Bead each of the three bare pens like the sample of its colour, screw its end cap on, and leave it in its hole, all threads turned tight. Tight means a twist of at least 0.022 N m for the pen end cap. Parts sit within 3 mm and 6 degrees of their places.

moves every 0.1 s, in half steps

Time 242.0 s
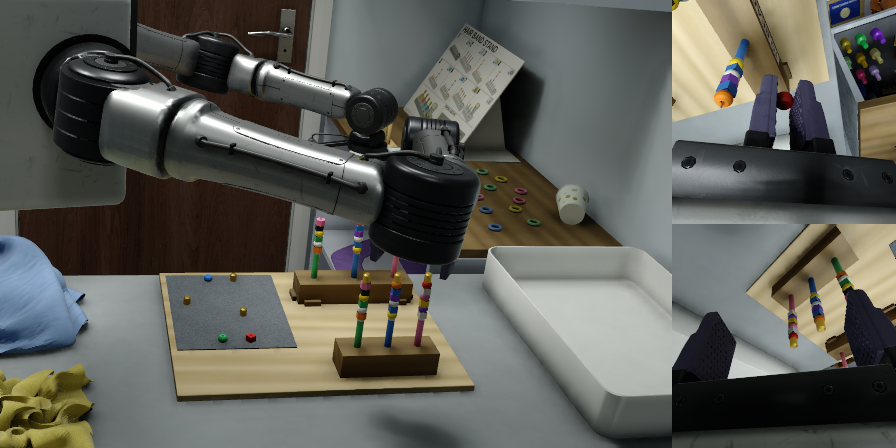C523 R543645567500600500407500537094e533590486 L530661658500600500529500596015e453611690

L583460463
L583482463e572478435
L563496472
L539500485
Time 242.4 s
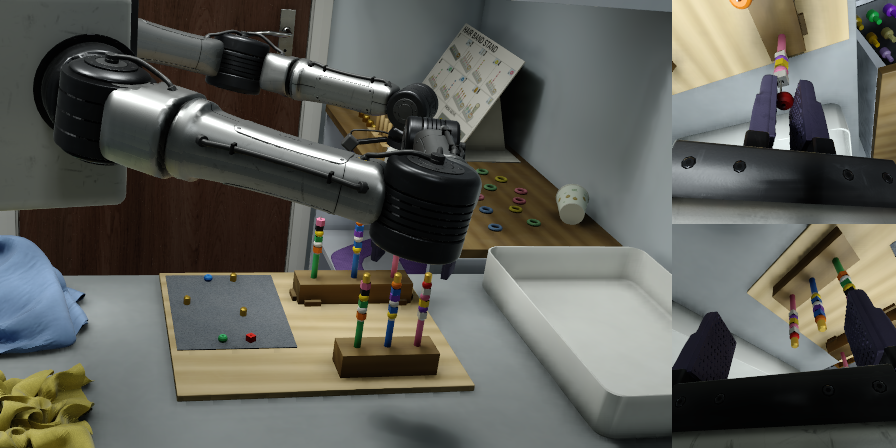C523 R543645567500600500407500537094e533590486 L545657652499600500529500596015e467607678

L518502494
L509500496
hold
hold
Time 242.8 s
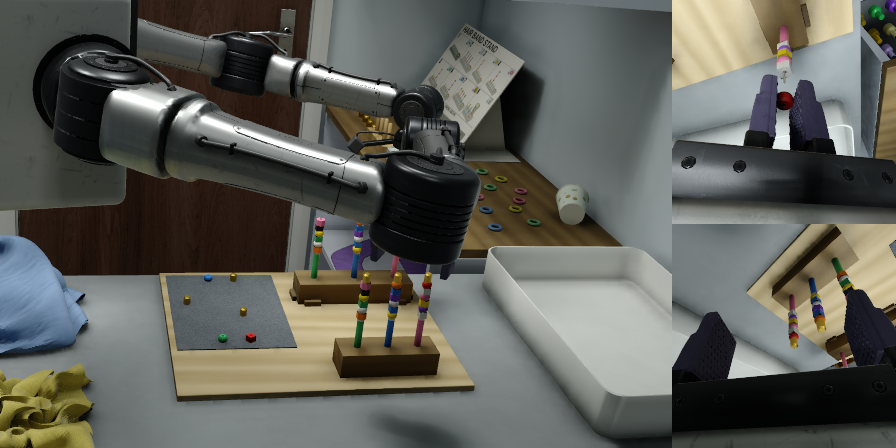C523 R543645567500600500407500537094e533590486 L547657650500600500529500596015e470606675

hold
L500512502
L498520500
L498522500
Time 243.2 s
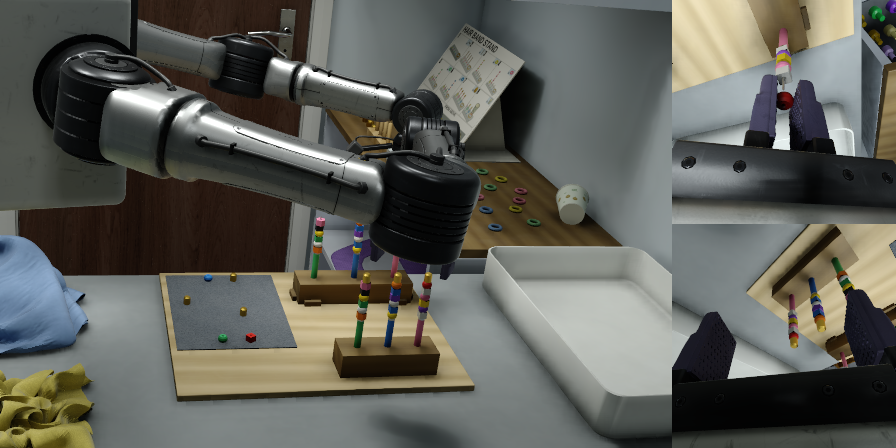C523 R543645567500600500407500537094e533590486 L547660651500600500529500596015e469608675

L500518500
L500522500
L500526500
L500518500
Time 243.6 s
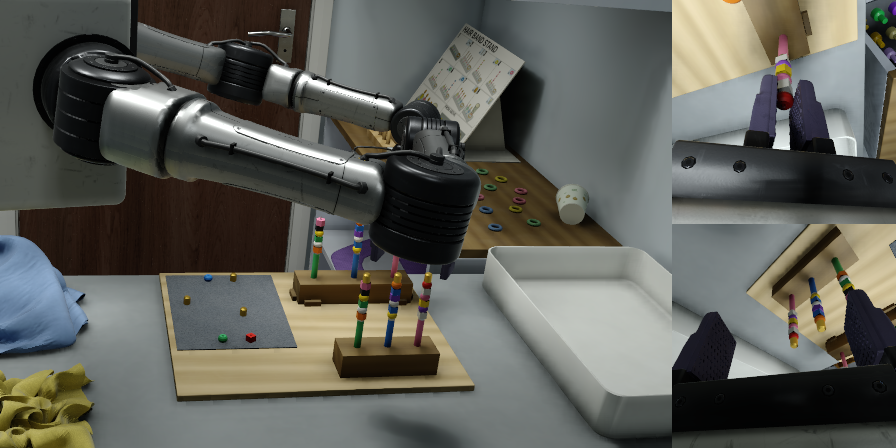C523 R543645567500600500407500537094e533590486 L547664651500600500529500596015e469610674

hold
L500500500
hold
hold
L500500500500500500511
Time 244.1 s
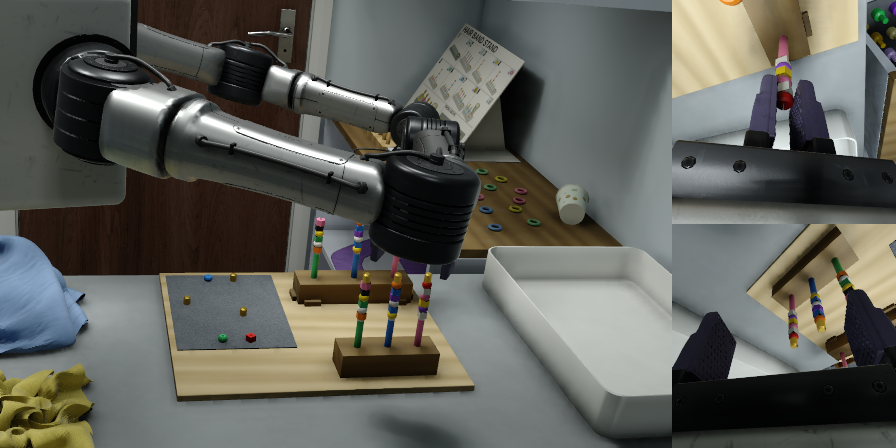C523 R543645567500600500407500537094e533590486 L547665651500600500529500596015e469610674

hold
hold
hold
hold
hold
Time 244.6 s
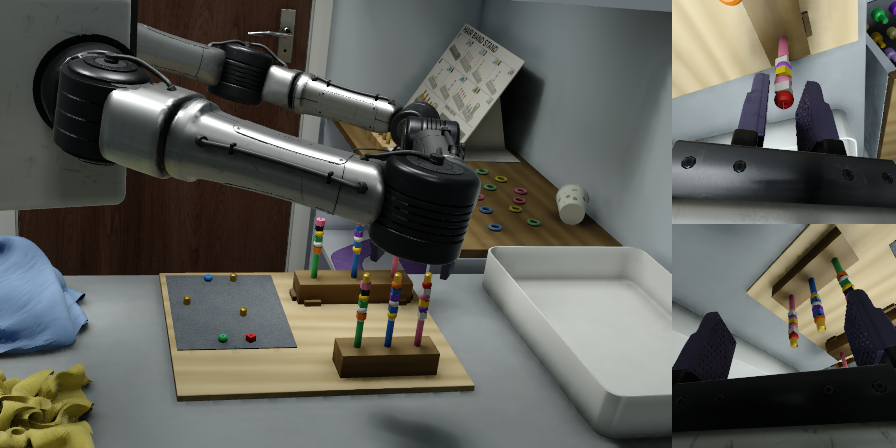C523 R543645567500600500407500537094e533590486 L547665651500600500529500596026e469610674

R497500503500498500460 L500496500
R482500514500488500460 L494480499
R464502530500476500460 L485462501499502496500
R440504549500462500500 L462458503496506484500
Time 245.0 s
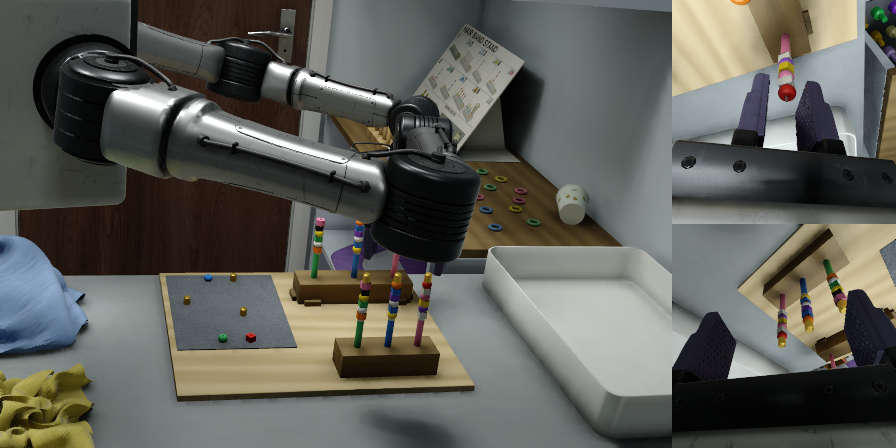C523 R539645570500600500404500529091e533591489 L546661650501600500530500596026e468609676

R422510565500448500460e515500565 L435464503490510473500
R415522570500442500460 L418474500487514468500e401508591
R418534566500442500460 L414480497487514468500
R425548562500442502460 L417484496485514468500
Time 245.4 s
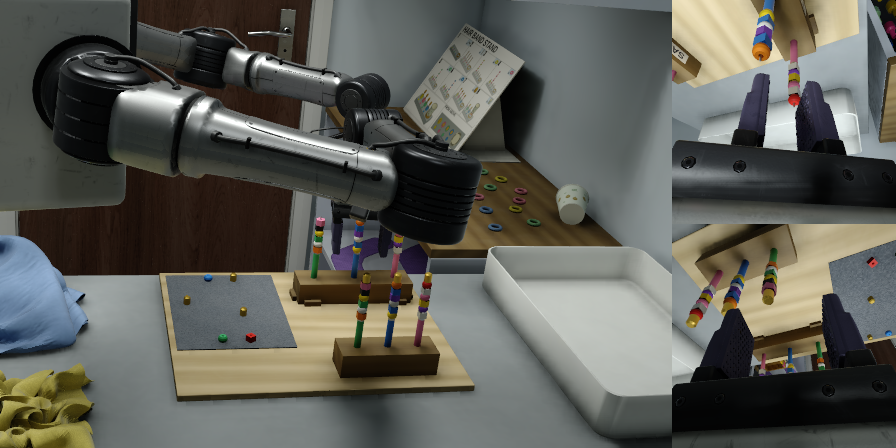C523 R525649582501600500400501494059e536592504 L533654651520598493537500593026e449610694

R430560559500442502500 L416492498485512469500
R430564559500444500500 L414500497485512469500
R430566557500444500500 L419512496483514469500
R430568557500442500500 L435538496483514469500
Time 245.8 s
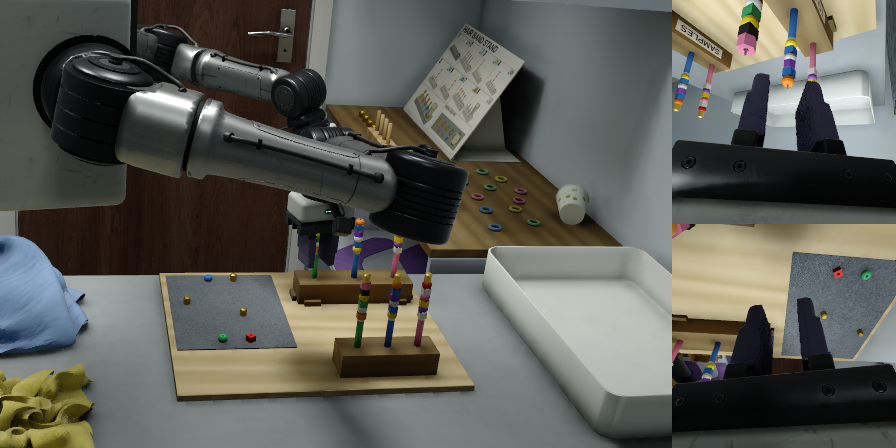C523 R508663597500600500414500448024e535601522 L513654650543588478546500589026e425614705

R433568555500442500500 L453562497482514471500
R433566555502442500500 L468578496482514471500
R433566555502442500500 L478582497482512471500
R433564555500444500500e465528582 L483584496481512470500
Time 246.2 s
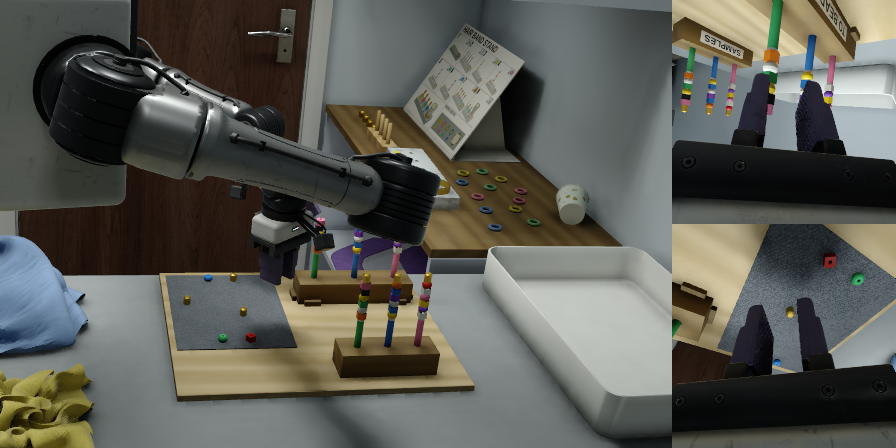C523 R493678609500600500445500417024e529610539 L505669649557573462555500584026e408621706

R438560551500450500500 L483580496480512472500
R454544538500468500500 L488564499486508480500e488510497
R471528524502486500500 L492544500492504490500
R489512512502496499500 L498520501497502495500
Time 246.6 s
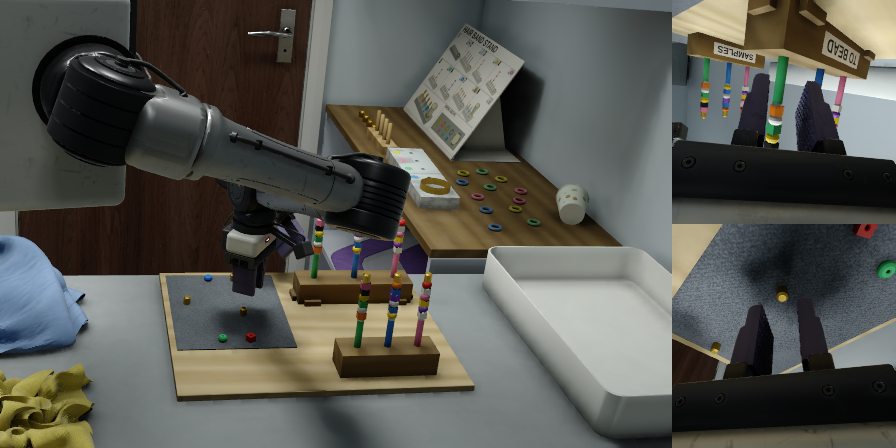C523 R483687617500600499467499406024e523615552 L502682649564560452560500580026e405624705

R497506503
R498502501500500500500
L500500500
hold
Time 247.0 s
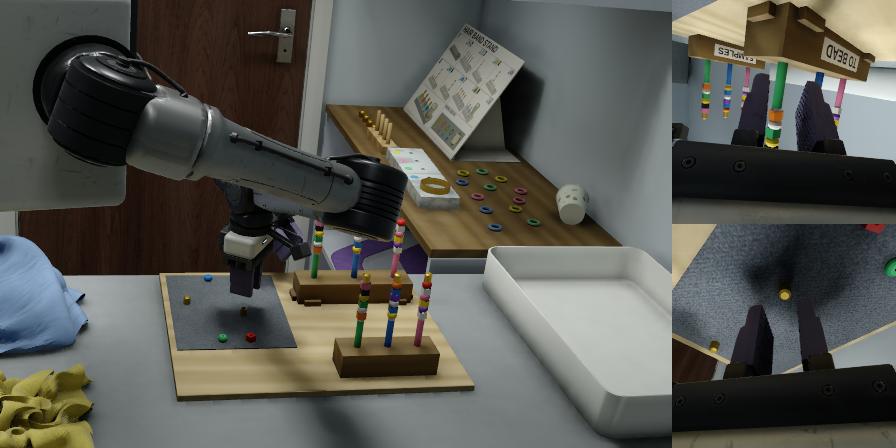C523 R482689619500600500468500405024e522616552 L502683649565559451560500580026e405624705

hold
R500522498 L518506484
R500542498500500500497 L536512472500500500497
R500548498 L539514468
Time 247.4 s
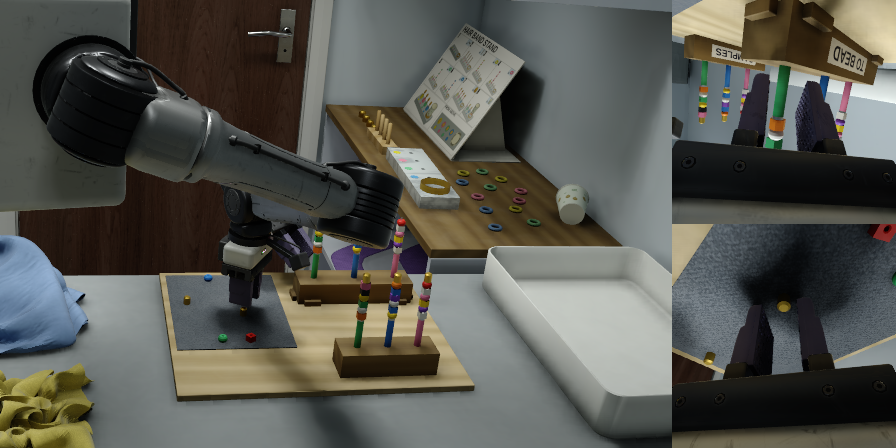C523 R482694618500600500468500405024e521618552 L507685645565558451560500580026e408627703

R502540500 L531512477
R498528501 L519506488
R498516500500500500497 L510504494500500500497
R500508500 L505502497
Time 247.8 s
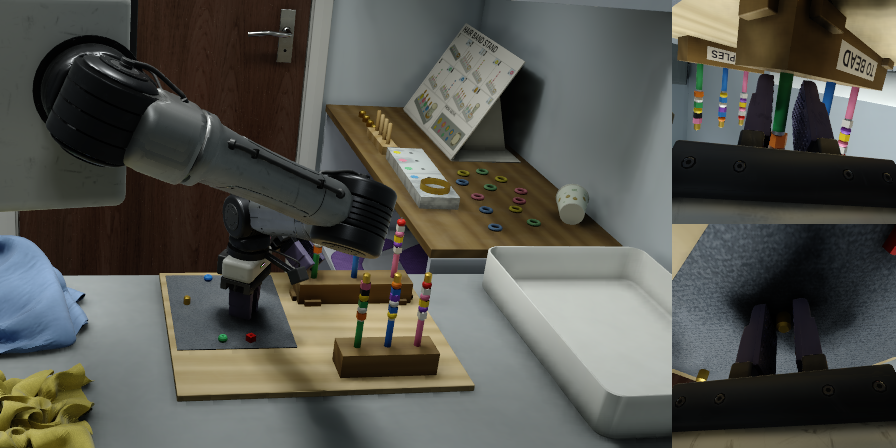C523 R482700618500600500468500405018e519622552 L510686642565558451560500580020e413630701

R502502500500500500497 L502500499500500500497
R500500500
R500500500500500500497 L500500500500500500497
hold
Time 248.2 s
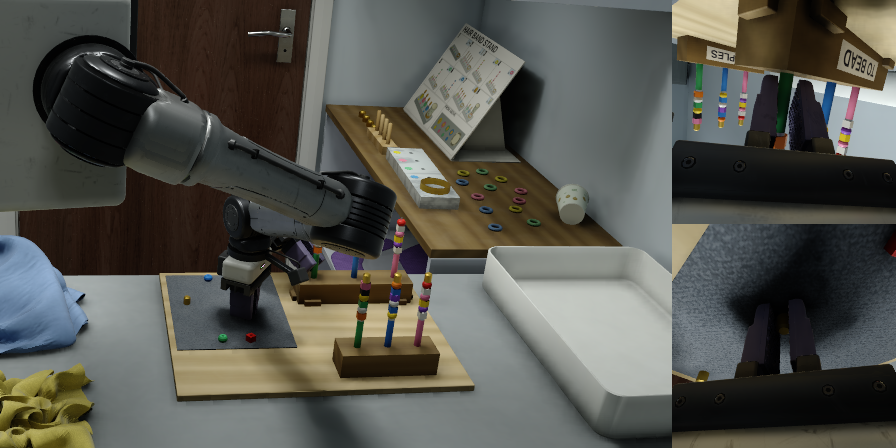C523 R482700618500600500468500405012e519622552 L511686642565558451560500580014e413631700

R500500500500500500497 L500500500500500500497
hold
L500500500500500500497
hold
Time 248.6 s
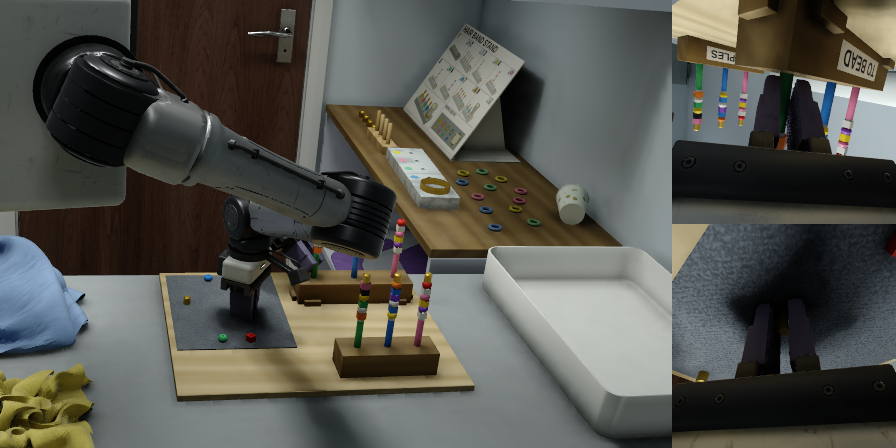C523 R482700618500600500468500405011e519622552 L511686642565558451560500580010e413631700

hold
hold
R502480500500496500496 L500500500500500500495
R505458503500488500500
R517432515500462500500
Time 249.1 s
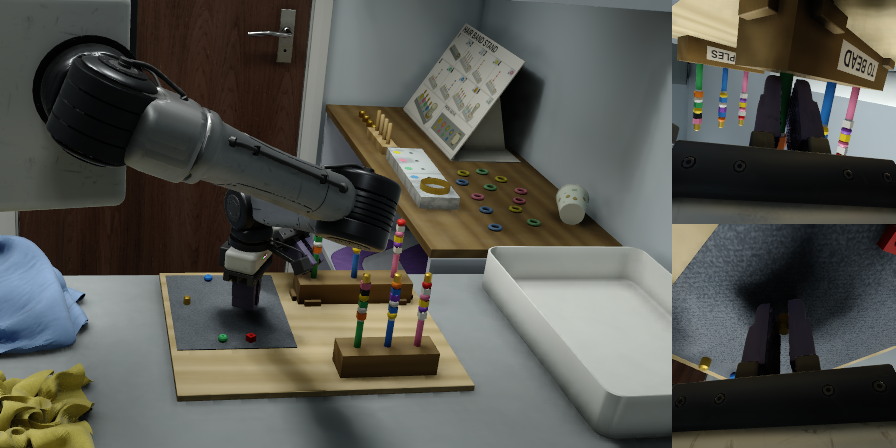C523 R482696619500600500472500404011e520620552 L511686642565558451560500580010e413631700

R525414523500434500500
R533406527500420500500
R534406529500416500500e517418516
R536408530498416500500e513418515
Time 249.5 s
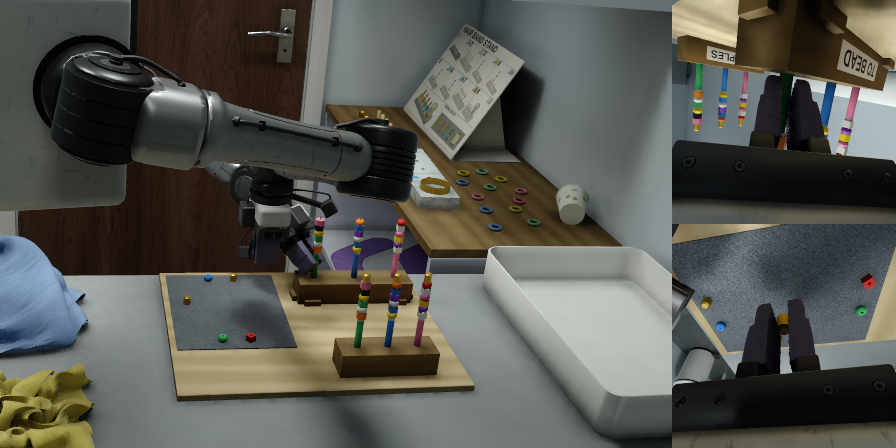C523 R490674625500600500534500406011e525603555 L511686642565558451560500580010e413630700

R537410532500416500500
R548420539500416500500
R558434547500418500500
R565458555500420500500
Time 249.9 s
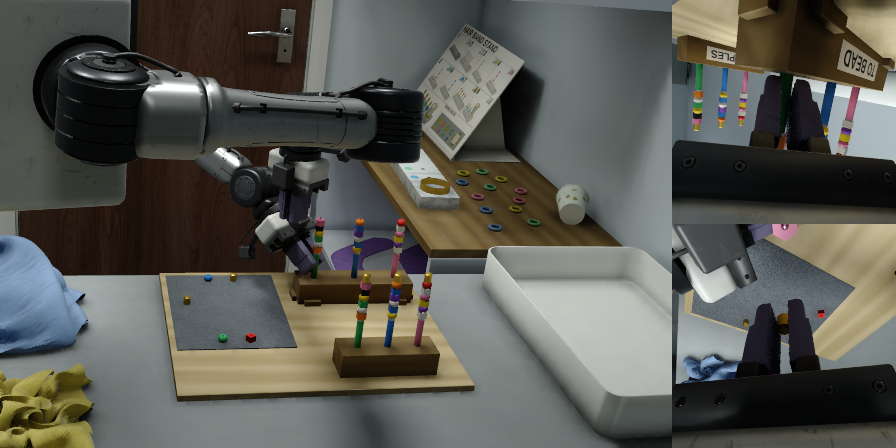C523 R501658634499600500582500442011e526591558 L511686642565558451560500580010e413630700

R567482556500426500500
R552496542500448498500
R529500526500474498500
R514502512500488498500
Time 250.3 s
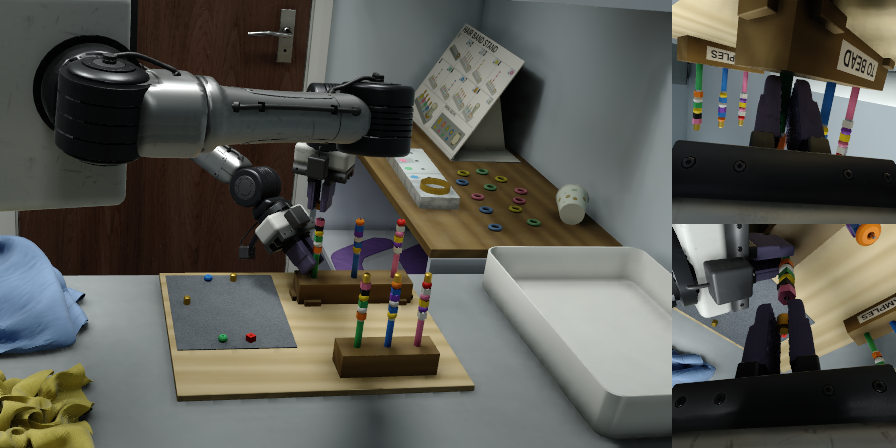C523 R510657641500600500596500471011e523591563 L511686642565558451560500580010e413631700

R509502506
hold
R501500502
R500500500500498500500
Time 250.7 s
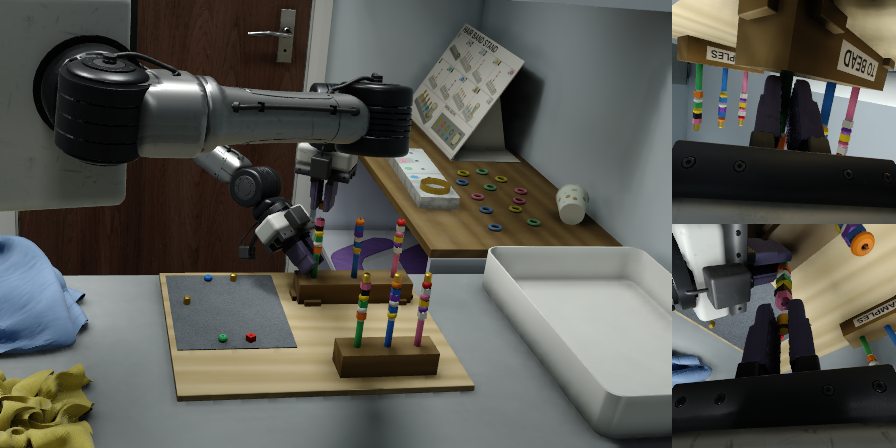C523 R511657642500600500596500472011e523591564 L511686642565558451560500580010e413630700

R500500500
hold
hold
R498508500
R498518500e498504501
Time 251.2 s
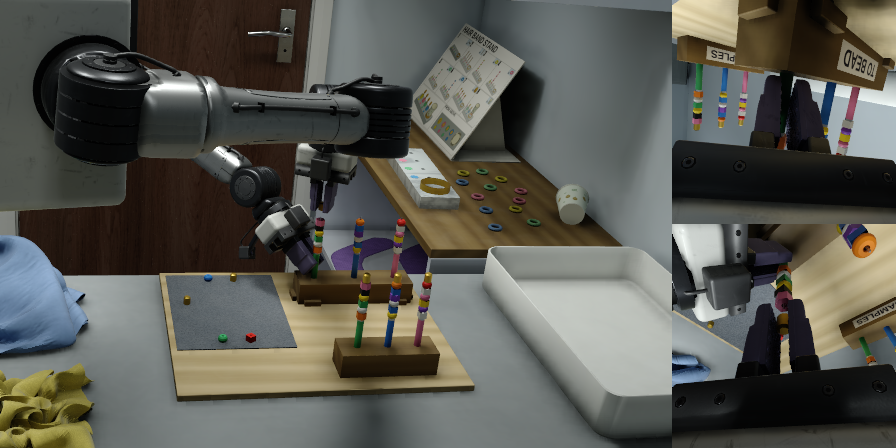C523 R511658642500600500596500473011e522591564 L511686642565558451560500580010e413630700

R500520500e498506501
R500516500e498508501
R500514498e500508500
R500510498e500502500
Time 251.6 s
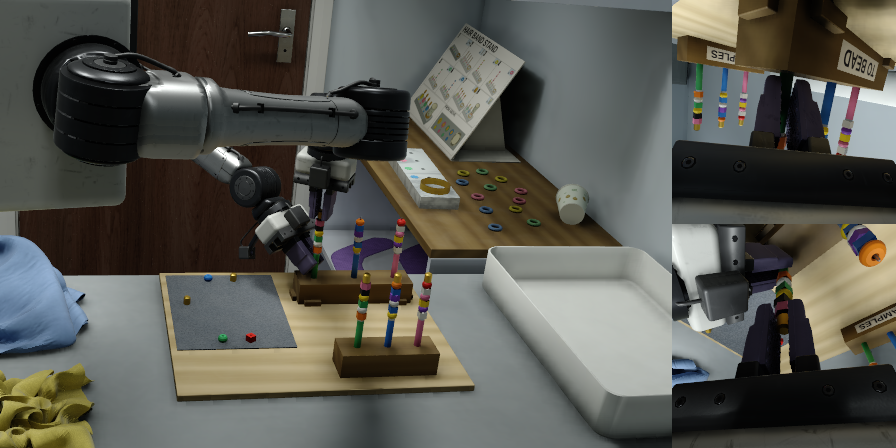C523 R511661642500600500596500473011e522593564 L511686642565558451560500580010e413631700

hold
hold
R500502500
hold
R500502500500508500500
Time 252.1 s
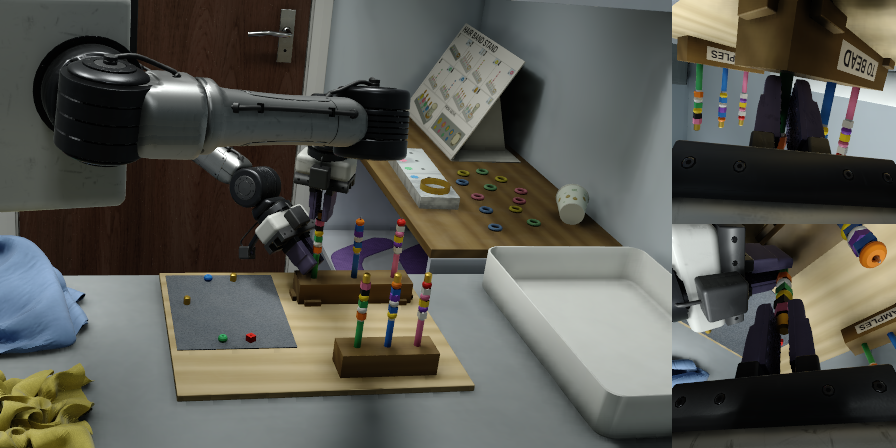C523 R511661642500600500596500473011e522593564 L511686642565558451560500580010e413631700

R500502500500550500500
R500502500500592500500
R500502500502614500500e500502498
R500502500502618500500
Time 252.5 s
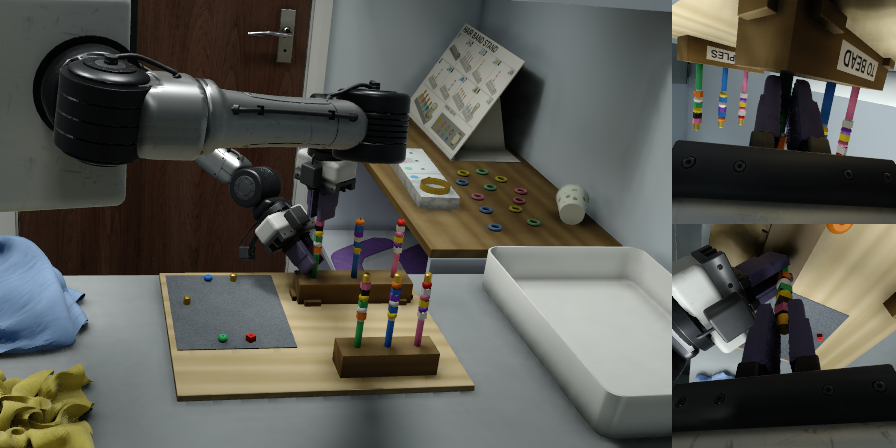C523 R511661642500600500567500426011e522593564 L511686642565558451560500580010e413630700

R500502500500618500500
R498502500500618500500e500502500
R500502500500618500500
R500502500500618500500
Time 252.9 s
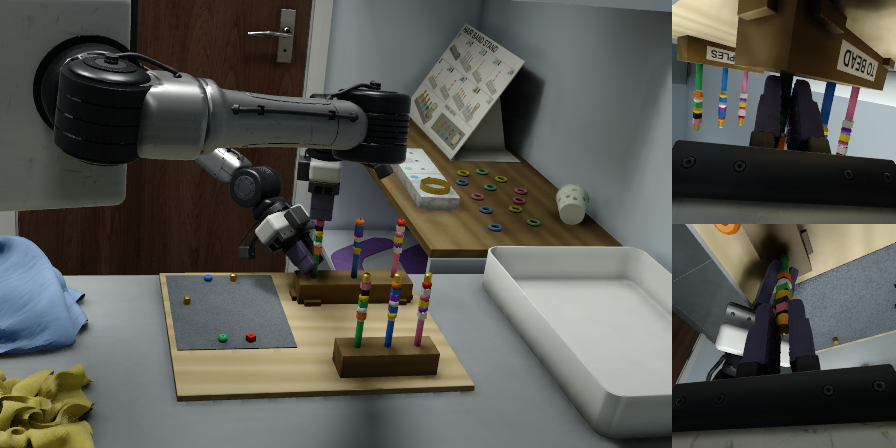C523 R511661642500600500486500401011e522594564 L511686642565558451560500580010e413631700

R500502500500618500500e500500500
R500502500502618500500
R500502500502618500500
R500502500500618500500e498506500
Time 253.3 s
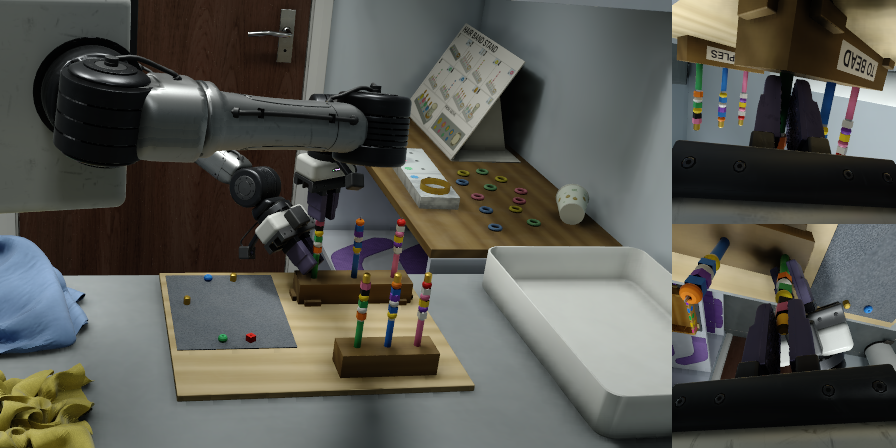C523 R511661642500600500415500447011e522595564 L511686642565558451560500580010e413631701

R500502500500618500500
R500502500500618500500e500500500
R500502500502618500500
R500502500502618500500
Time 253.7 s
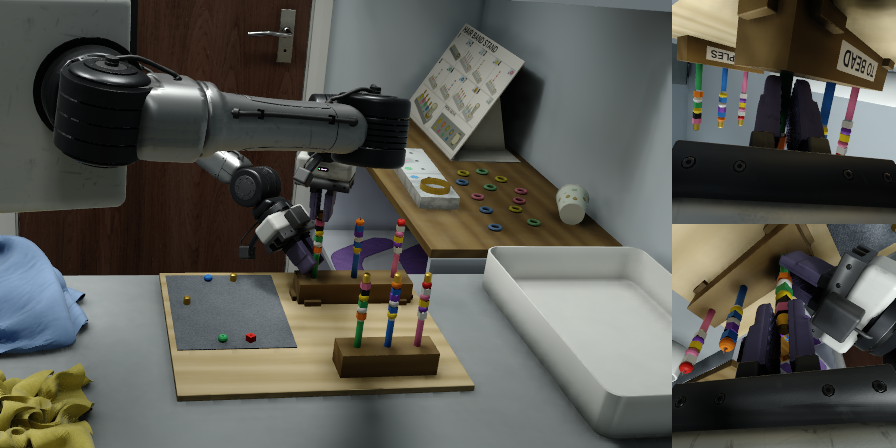C523 R511662642500600500402500521011e522595564 L511686642565559451560500580010e413631701

R500502500500618500500e498506500
R500502500500616500500
R500502500500616500500e499506498
R500502500502618500500
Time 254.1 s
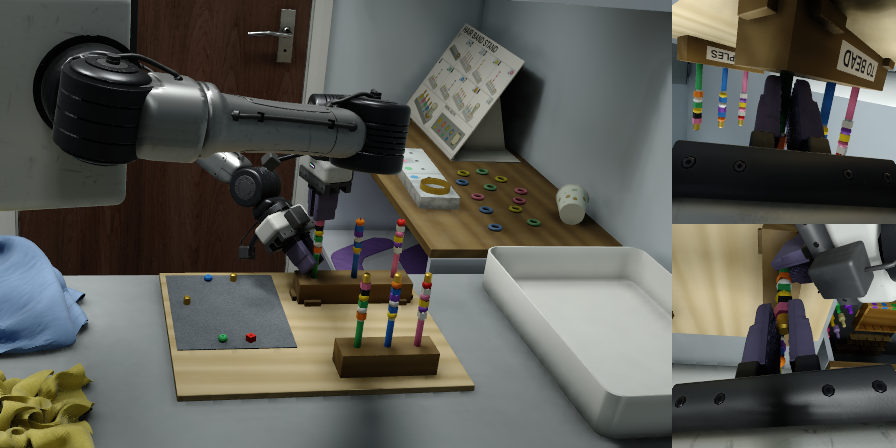C523 R511662642500600500462501593011e522597563 L511686642565558451560500580010e413630700

R500502500502618500500e500504498
R500502500502618500500
R500502498500618500500
R500502498500610500510e500506498
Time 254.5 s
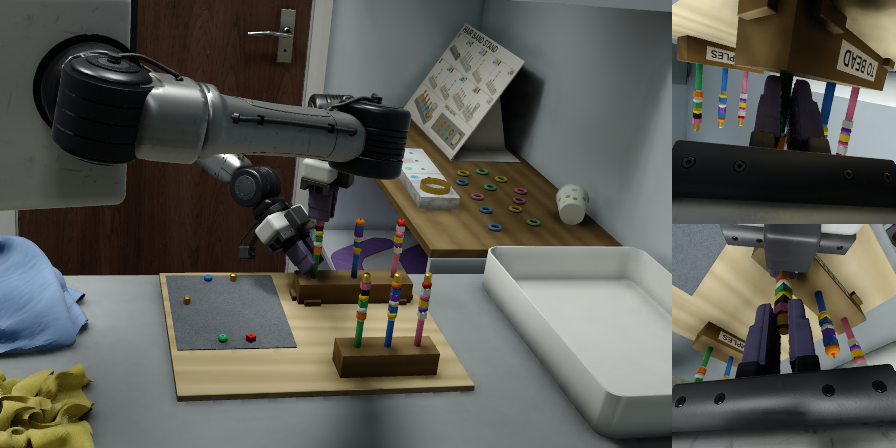C523 R511662642500600500547500588011e522598563 L511686642565559451560500580010e413630700

R500502500500570500508
R500502500
hold
R500502498500500500500
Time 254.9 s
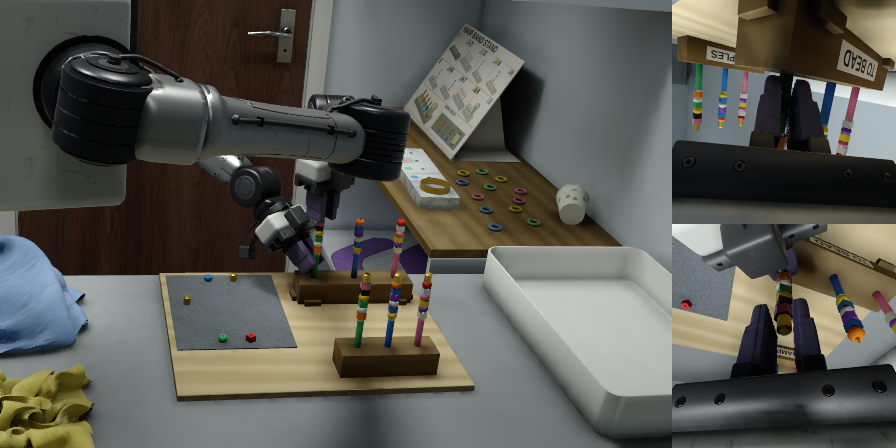C523 R511662642500600500572500570019e522599563 L511686642565558451560500580010e413631700

hold
R500498500500492500500
R500498502500450500500
R500500502500408500500
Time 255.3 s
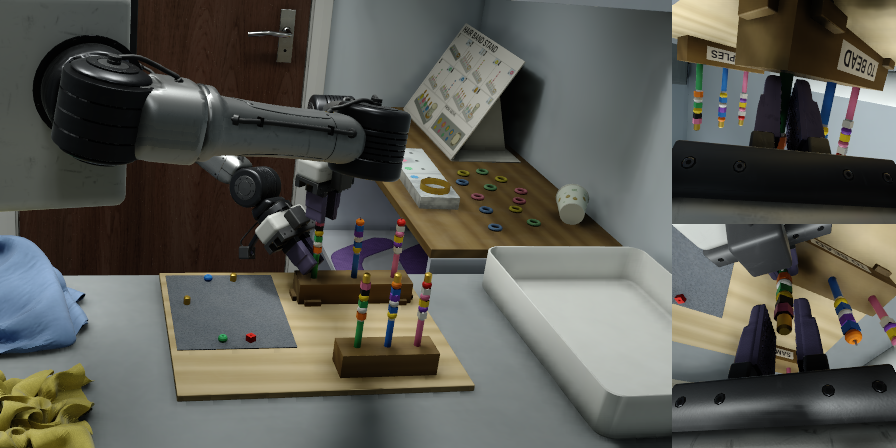C523 R511662642500600500561500579019e522599563 L511686642565558451560500580010e413631700

R500500500500386500500e501488502
R500500500500382500500
R500498500500382500500
R500500500500382500500e500496500
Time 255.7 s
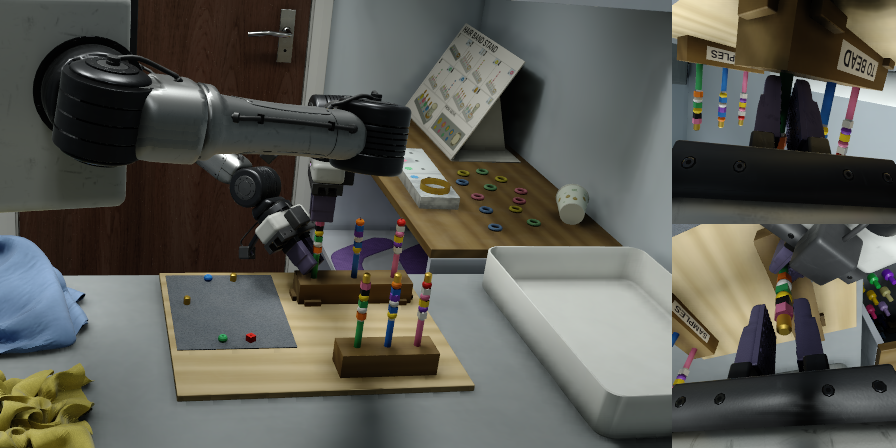C523 R511662642500600500480500598019e522597563 L511686642565558451560500580010e413631700

R500500500500382500500
R500500500500382500500
R500500500498384500500e499492504
R500500500498384500500
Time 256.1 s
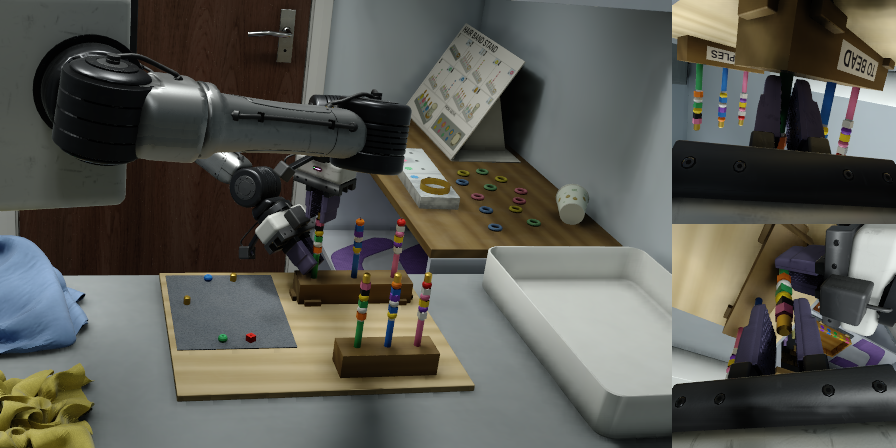C523 R511662642500600500418500557019e522596563 L511686642565558451560500580010e413630700

R500498500500382500500
R500500500500382500500e500496500
R500500500500382500500
R500500502500382500500e500492502
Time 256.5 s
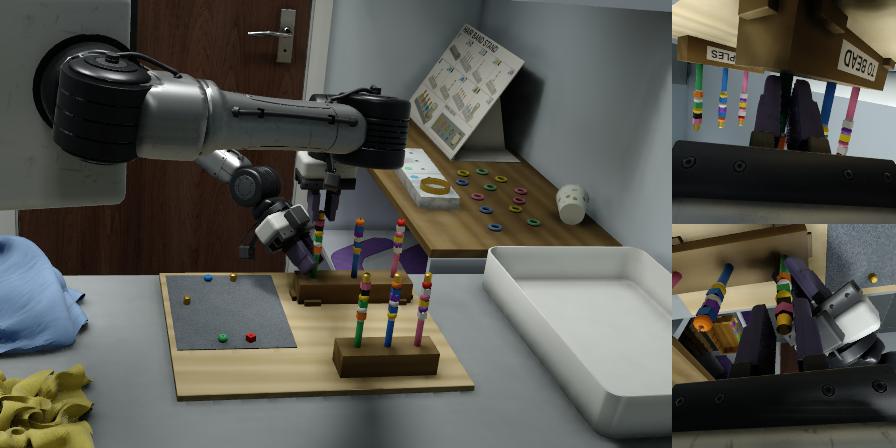C523 R511662642500600500407500463019e522595564 L511686642565558451560500580010e413630700

R500502500500382500500
R500500500500382500500
R500500500500384500500e500494500
R500500500500384500500
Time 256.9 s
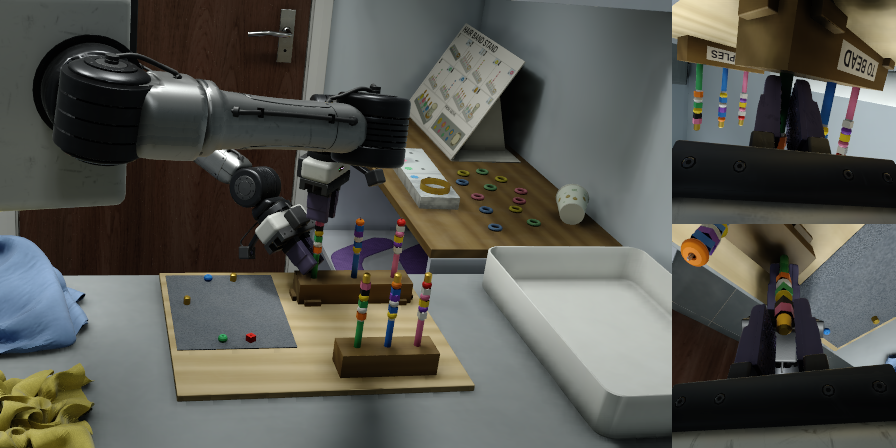C523 R511662642500600500458500409019e522594564 L511686642565558451560500580010e413630700

R500498500500382498500
R500500500500382500500e500494500
R500500500500382500500
R502498500500382500500
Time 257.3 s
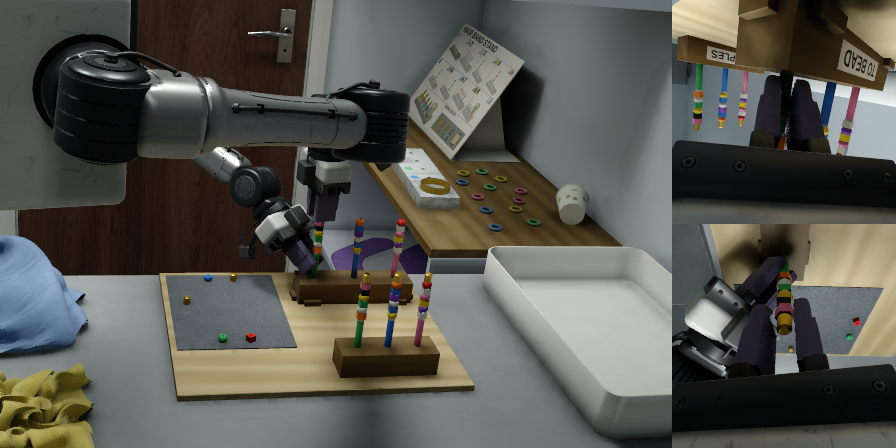C523 R511662642500600500552500415019e522593564 L511686642565558451560500580010e413630700

R500500498500382500500
R500500498500390500488e500494500
R500500500500430500500
hold
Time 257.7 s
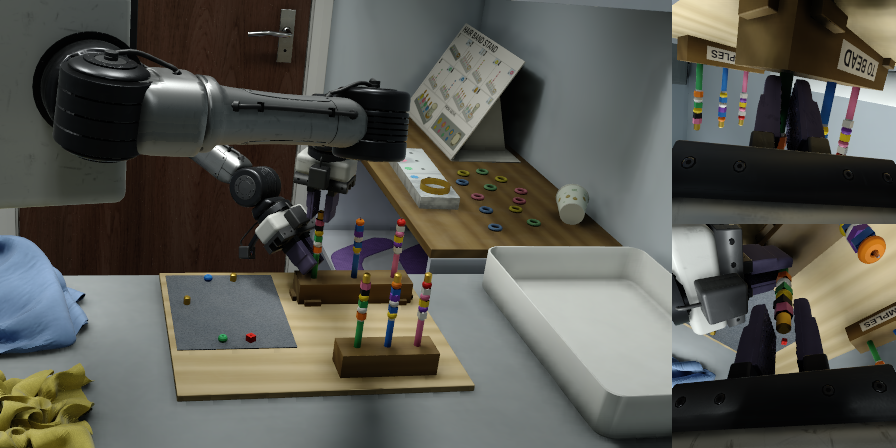C523 R511661642500600500595500469019e522593564 L511686642565558451560500580010e413630700

hold
hold
hold
hold
R500500500500500500504
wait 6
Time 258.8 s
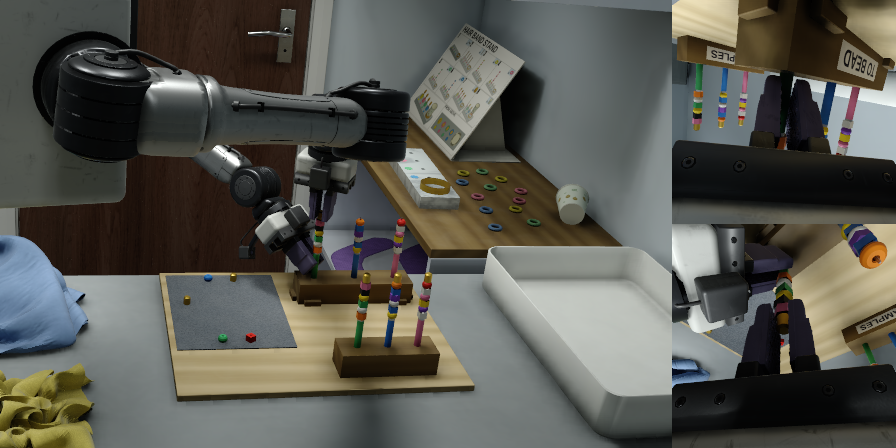C523 R511662642500600500596500473011e522593564 L511686642565558451560500580010e413630700

R500500500500548500500
R500500500500596500500
R500500500500616500500e502498500
R500500500500618500500
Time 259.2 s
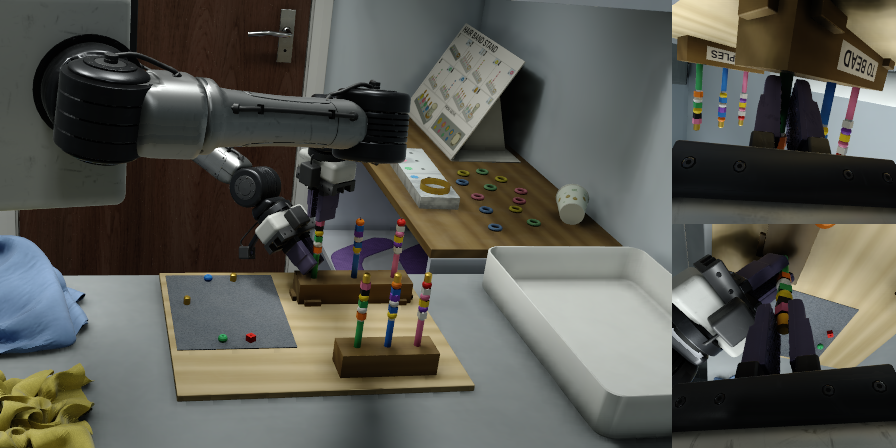C523 R511662642500600500558500419011e522593564 L511686642565558451560500580010e413630700

R500500500500618500500
R500500500500618500500
R500500500500618500500e500500500
R500500500500618500500
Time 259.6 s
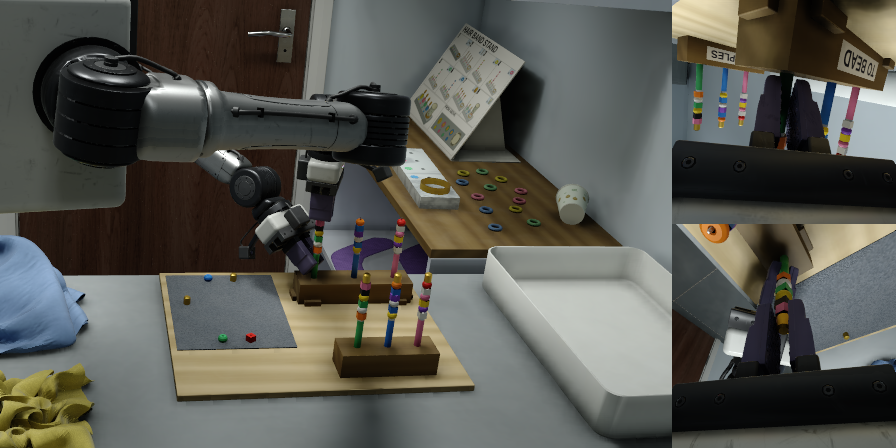C523 R511662642500600500486500401011e522594564 L511686642565559451560500580010e413631700

R500500500500618500500
R500500500500616500500e500498500
R500500500500618500500
R500500500500618500500
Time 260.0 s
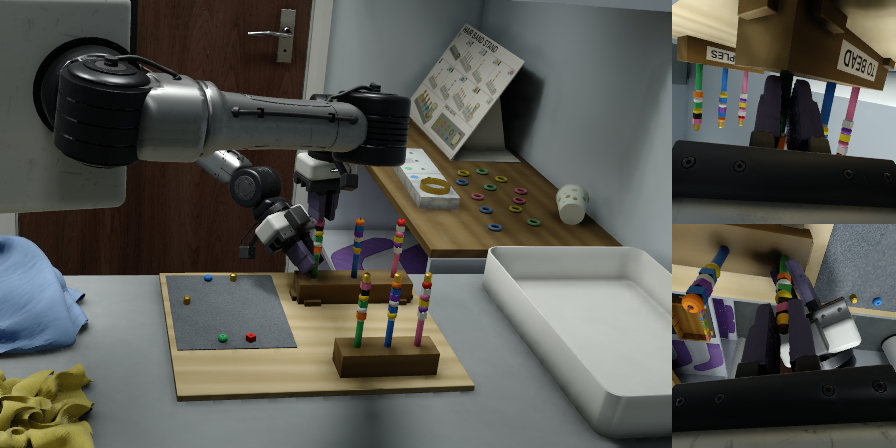C523 R511662642500600500410500457011e522594564 L511686642565558451560500580010e413631700

R500500500500618500500
R500500500500618500500e498502500
R500500500500618500500
R500500500500618500500e500500500
